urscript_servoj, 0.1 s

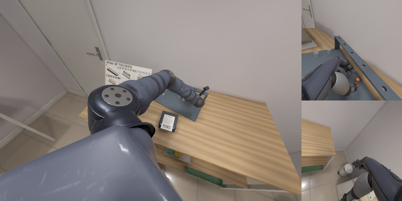R joints -51 82 99 121 95 -99 23, 352 -437 525, 0 0 -100, 100 0 0, 96, tips 15 -12 123, 21 106 124, 4 106 125, -13 107 122, -28 104 102. L joints 67 33 -113 58 -152 69 4, 670 432 76, 70 18 -69, 25 -97 0, 26, tips 15 -26 125, 23 -67 125, 7 -68 126, -10 -40 66, -21 -39 59. Torso joints 858. Base. Head 63 51. Camera 86 68 724, 29 56 -77, 89 -46 0
servoj([-0.8946, 1.4337, 1.7292, 2.1072, 1.6644, -1.7343, 0.4065]) # right
rq_move(0) # right
set_thumb([0.015, -0.012, 0.123]) # right
set_index([0.021, 0.106, 0.124]) # right
set_middle([0.004, 0.106, 0.125]) # right
set_ring([-0.013, 0.107, 0.122]) # right
set_little([-0.028, 0.104, 0.102]) # right
servoj([1.1675, 0.5754, -1.9637, 1.0080, -2.6581, 1.1969, 0.0733]) # left
rq_move(186) # left
set_thumb([0.015, -0.026, 0.125]) # left
set_index([0.023, -0.067, 0.125]) # left
set_middle([0.007, -0.068, 0.126]) # left
set_ring([-0.010, -0.040, 0.066]) # left
set_little([-0.021, -0.039, 0.059]) # left
set_torso([0.858])
set_base([0.000, 0.000, 0.0000])
set_head([1.0936, 0.8856])

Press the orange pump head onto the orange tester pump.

servoj([-0.8930, 1.4344, 1.7314, 2.1089, 1.6666, -1.7374, 0.4091]) # right
servoj([1.1494, 0.4927, -1.9957, 0.8450, -2.6291, 1.1133, 0.0648]) # left
rq_move(184) # left
set_middle([0.007, -0.069, 0.125]) # left
set_base([0.000, 0.000, 0.0002])
set_head([1.0915, 0.8854])
